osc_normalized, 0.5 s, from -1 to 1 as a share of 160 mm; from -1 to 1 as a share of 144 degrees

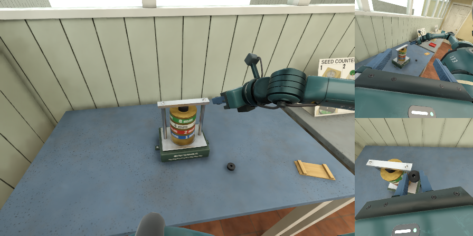R 523 -212 265, 75 29 -60, 37 -93 0, 29. L 239 271 491, 50 -85 -16, -86 -50 -3, 110. Base. Head -8 40. Camera 113 -12 548, 76 -11 -64, -14 -99 0

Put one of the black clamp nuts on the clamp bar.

[-0.035, 0.106, 0.071, 0.005, -0.004, 0.024, 0.72, 0.000, 0.000, 0.000, 0.000, 0.000, 0.000, -1.00, 0.000, 0.000, 0.000, 0.000, 0.000]
